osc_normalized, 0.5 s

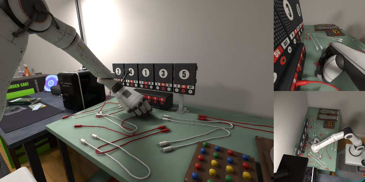R 680 -29 782, 52 -21 -83, -38 -93 0, 0, tips 25 54 154, 26 79 157, 9 63 91, -14 58 81, -31 58 74. Base. Camera 125 -385 1097, 77 58 -28, 59 -81 -6

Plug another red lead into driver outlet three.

[-0.057, 0.049, 0.324, 0.130, 0.044, 0.164, 1.00, -0.003, -0.041, 0.027, -0.008, 0.038, 0.028, 0.000, 0.004, -0.009, -0.006, 0.019, -0.009, -0.004, 0.006, -0.009, 0.000, 0.000, 0.000]
